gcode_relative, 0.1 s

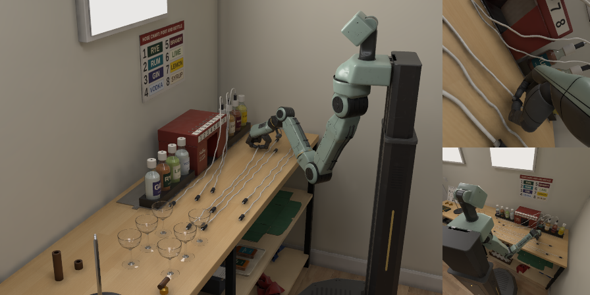R 497 -442 15, 5 -37 -93, 100 -6 7, 2, tips 22 40 128, 24 70 130, 8 52 78, -14 50 70. Base. Camera 155 2368 1125, 17 -91 -37, -98 -19 0

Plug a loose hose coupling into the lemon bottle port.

G91 G1 X2.9 Y-6.1 Z10.3 A2.7 B-2.6 C-1.4 S0.0
M100 (thumb) -0.2 -2.4 1.7
M100 (index) -0.4 2.5 1.5
M100 (middle) 0.0 0.6 -0.9
